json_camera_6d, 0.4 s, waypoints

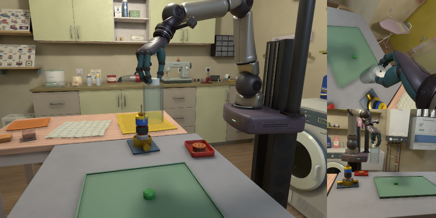R -34 -97 673, 0 98 22, -69 16 -71, 32, tips 15 21 124, 24 68 125, 6 68 125, -10 42 56, -22 42 51. Base. Camera 1187, 0 -97 -22
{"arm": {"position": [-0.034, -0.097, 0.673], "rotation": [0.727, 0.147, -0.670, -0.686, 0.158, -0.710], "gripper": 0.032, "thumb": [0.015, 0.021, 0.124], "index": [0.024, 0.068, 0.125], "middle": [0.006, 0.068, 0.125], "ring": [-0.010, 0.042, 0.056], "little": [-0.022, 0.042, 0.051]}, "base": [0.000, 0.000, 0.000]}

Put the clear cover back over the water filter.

{"arm": {"position": [-0.086, -0.177, 0.823], "rotation": [0.513, 0.184, -0.838, -0.858, 0.112, -0.501], "gripper": 0.017, "thumb": [0.016, 0.038, 0.120], "index": [0.023, 0.060, 0.123], "middle": [0.005, 0.059, 0.122], "ring": [-0.011, 0.042, 0.056], "little": [-0.021, 0.041, 0.052]}, "base": [0.000, 0.000, 0.000]}
